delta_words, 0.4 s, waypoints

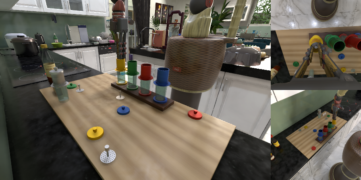R -83 137 741, 0 100 0, 70 0 -72, 19. Camera 341, 0 43 90, 100 -1 0

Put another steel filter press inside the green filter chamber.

R left 7 up 9 near 2 tipaway 0 open 9
